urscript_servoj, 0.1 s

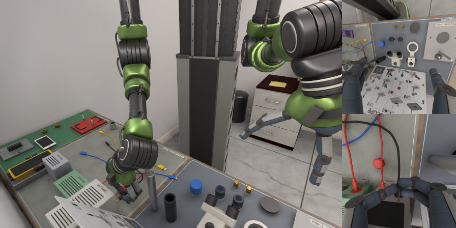R joints -32 8 59 -35 -99 -48, 400 -109 58, -3 -11 -99, 11 99 -11, 3, tips 0 -12 129, 12 8 131, -12 9 131. L joints 15 -19 131 -18 -97 -127, 330 281 299, -5 -30 -95, 31 90 -30, 126, tips 0 75 145, 12 -74 147, -12 -74 147. Torso joints 824. Base. Camera 700 222 569, -78 -40 -48, -43 90 -5
servoj([-0.5534, 0.1405, 1.0341, -0.6076, -1.7243, -0.8320]) # right
rq_move(249) # right
set_thumb([0.000, -0.012, 0.129]) # right
set_index([0.012, 0.008, 0.131]) # right
set_middle([-0.012, 0.009, 0.131]) # right
servoj([0.2560, -0.3314, 2.2906, -0.3075, -1.6910, -2.2082]) # left
rq_move(0) # left
set_thumb([0.000, 0.075, 0.145]) # left
set_index([0.012, -0.074, 0.147]) # left
set_middle([-0.012, -0.074, 0.147]) # left
set_torso([0.824])
set_base([0.000, 0.000, 0.0000])

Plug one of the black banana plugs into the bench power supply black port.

servoj([-0.5517, 0.1927, 0.8729, -0.5900, -1.6399, -0.7601]) # right
rq_move(255) # right
set_thumb([0.000, -0.009, 0.128]) # right
set_index([0.012, 0.005, 0.129]) # right
set_middle([-0.012, 0.006, 0.129]) # right
